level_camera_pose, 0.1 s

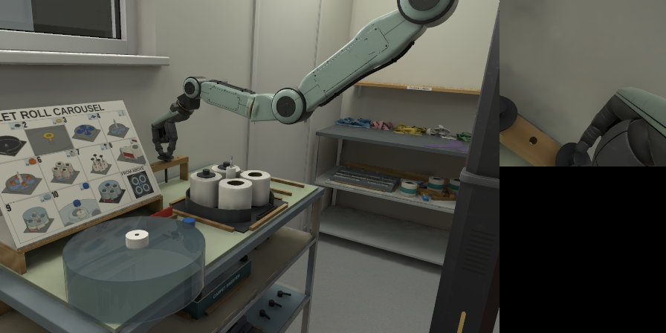R -281 331 1304, 0 100 0, -86 0 51, 5, tips 19 38 148, 22 73 150, 8 53 82, -13 48 73. Base. Camera 1342, 1 27 96, 100 -5 0
R430583576500600500414500551005t500500500i500500500m500500500r500500500 B500500500

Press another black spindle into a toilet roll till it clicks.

R430571576500600500414500551000t502517495i502484494m500500496r500501497
